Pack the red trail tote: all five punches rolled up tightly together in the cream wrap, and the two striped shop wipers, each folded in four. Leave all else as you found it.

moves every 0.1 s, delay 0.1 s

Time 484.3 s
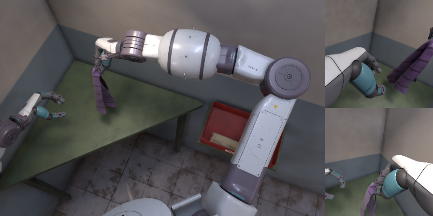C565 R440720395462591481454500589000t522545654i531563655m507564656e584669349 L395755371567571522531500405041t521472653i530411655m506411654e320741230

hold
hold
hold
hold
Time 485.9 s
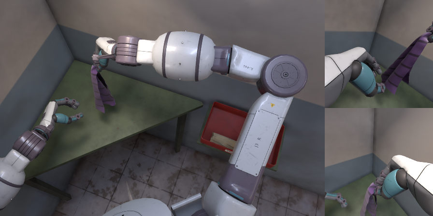C565 R438721398459590489474500596000t521546654i531563655m507564656e581666349 L410763371566563541549504413030t522467653i530417655m506416655e323751231

R496501503500511499500e490500505 L507503503504491496500t500499500i501500500m500501500
R496502504500512499500e490507508 L507503504504491496500i500498500
R497502504500512500500 L507504505504491496500
R497502505501511500500 L507504505504491496500
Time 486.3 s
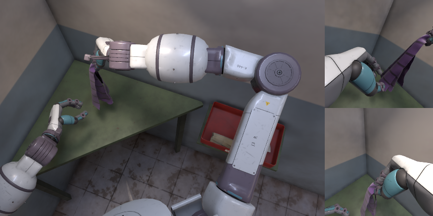C565 R437721400458591495490500599000t521546654i531563655m507564656e577666351 L413764373564556553561506421027t522465653i530418654m506417655e328761232

R496500504501511500500 L507503504505491496500
R496500503500512499500 L507503504505491496500
R497501503500512499500 L507503504504491496500
R496502503500511500500 L507503504504490496500
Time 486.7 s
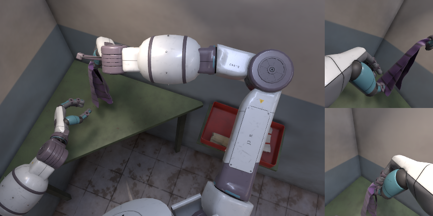C565 R435722402458591503507500600000t521546654i531563655m507565657e572664353 L416765375560549564570507429028t522466653i530418654m506417655e334772234

R497502504500511500500e484491501 L507503504504490496500e519525507
R497501504500511500500 L508504504504491496500
R496500503500511499500 L508503505504491496500
R496502503500512499500 L507504504504491496500
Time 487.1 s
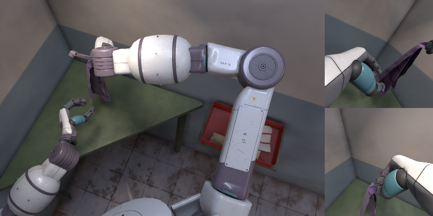C565 R434722404458590509522500597000t521546654i531563655m507565657e566661353 L418766377553542574579506440028t522466653i530418654m506417655e341782236

R496502504500512500500 L507503505504490497500
R497502504500511500500 L507504505504490497500
R498501503500509499500 L508503505504491496500e525522509
R498500502500507499500 L508503505504491496500e524520508
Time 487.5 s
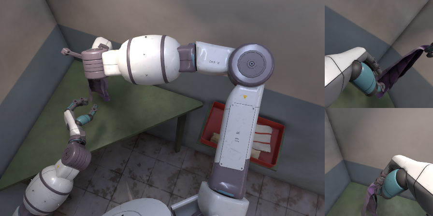C565 R433723405460591516538500593000t521546654i531563655m507565657e559660354 L420767379544535582587504451028t522466653i530418654m506417655e351793240

L508502505504491496500e526520509
L508503505504490496500e528521509
L508504505504490496500e528520509
L508503505504491497500
